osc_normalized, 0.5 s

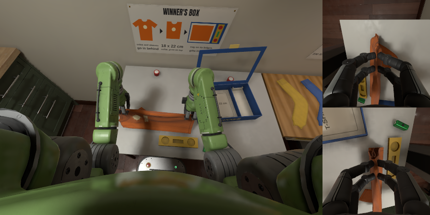R 374 -124 142, -19 0 -98, -98 0 19, 0, tips 18 -9 143, 18 7 143, -18 8 144, -18 -8 143. L 376 222 153, -16 0 -99, 99 0 -16, 0, tips 18 9 144, 18 -7 142, -18 -8 143, -18 8 143. Base. Camera 94 5 789, 44 3 -90, 7 -100 0

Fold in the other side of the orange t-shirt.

[0.130, -0.002, -0.078, 0.001, 0.092, 0.002, 1.00, 0.000, 0.000, 0.000, 0.000, 0.000, 0.000, 0.000, 0.000, 0.000, 0.000, 0.000, 0.000, 0.142, -0.002, -0.096, -0.006, 0.109, 0.001, 1.00, 0.000, 0.000, 0.000, 0.000, 0.000, 0.000, 0.000, 0.000, 0.000, 0.000, 0.000, 0.000, 0.000, 0.000, 0.000]
